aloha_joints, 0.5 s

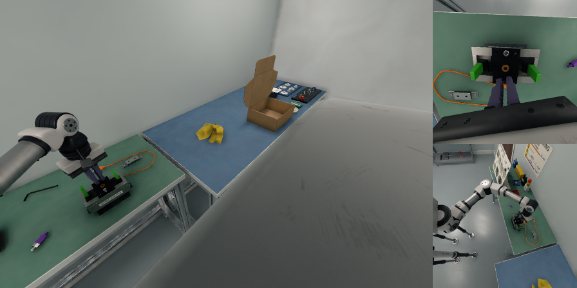R joints -39 95 82 93 84 98 113, 773 -69 85, 0 0 -100, -22 98 0, 9. Torso joints 587. Base. Camera 225 -65 539, 50 -59 -64, -76 -65 0
[-0.688, 1.659, 1.423, 1.625, 1.470, 1.715, 1.973, 0.08, 0.587, 0.000, 0.000, 0.000]

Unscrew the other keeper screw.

[-0.694, 1.691, 1.454, 1.628, 1.440, 1.678, 0.823, 0.00, 0.587, 0.000, 0.000, 0.000]
